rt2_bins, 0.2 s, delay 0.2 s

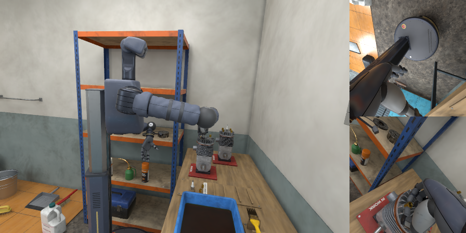R 521 81 255, 0 0 -100, -1 100 0, 3, tips 17 33 106, 18 59 107, 7 43 69, -10 40 61, -21 39 55. L 199 150 119, 26 -88 -40, 57 -20 80, 96, tips 15 12 123, 21 -106 124, 4 -106 125, -13 -107 122, -28 -104 102. Base. Camera 116 -969 602, 20 96 -18, 98 -19 5

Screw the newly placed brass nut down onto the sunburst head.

0 128 128 128 128 128 73 255 128 128 128 128 128 128 128 128 128 128 128 128 128 128 128 128 128 128 128 128 128 0 128 128 128 128 128 128 128 128 128 128 128 128 128 128 128 128 128 128
